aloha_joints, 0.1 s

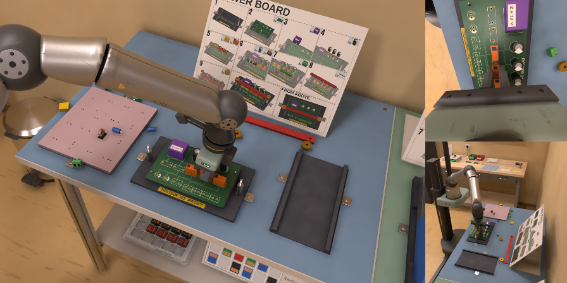R joints 28 54 -32 71 32 70 25, 487 -432 35, 0 14 -99, 100 2 0, 12. Torso joints 504. Base. Camera -4 -616 760, 61 22 -76, 40 -91 6
[0.497, 0.938, -0.558, 1.235, 0.565, 1.228, 0.430, 0.11, 0.504, 0.000, 0.000, 0.000]

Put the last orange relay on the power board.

[0.497, 0.940, -0.557, 1.236, 0.566, 1.226, 0.429, 0.00, 0.504, 0.000, 0.000, 0.000]
